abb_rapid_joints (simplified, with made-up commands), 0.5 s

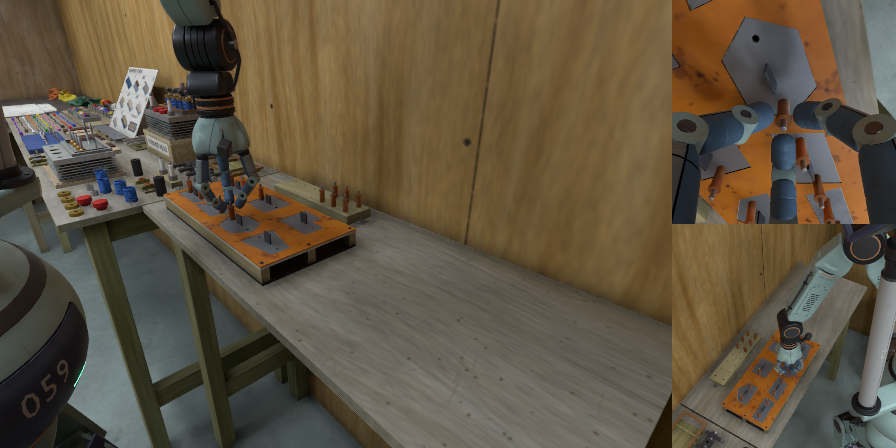R joints -62 29 124 -18 24 -90, 167 360 39, 1 0 -100, -98 21 -1, 17, tips 0 -17 145, 14 8 146, -15 8 146. Torso joints 279. Base. Camera 343 -292 289, 2 91 -42, 100 -3 -2
MoveAbsJ [-62.1,29.3,124.0,-17.6,23.6,-89.5], v10, fine, tool0;
g_MoveTo 16.8;
Set_thumb [0.0,-16.6,145.3];
Set_index [13.7,8.1,145.9];
Set_middle [-14.7,7.9,145.6];
Set_torso [278.7];
Set_base [0.0,0.0,0.0];

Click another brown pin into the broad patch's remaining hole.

MoveAbsJ [-58.6,29.6,109.7,-11.2,36.9,-100.4], v200, fine, tool0;
g_MoveTo 22.6;
Set_thumb [0.0,-18.9,146.1];
Set_index [16.9,10.1,146.9];
Set_middle [-16.7,9.9,146.6];
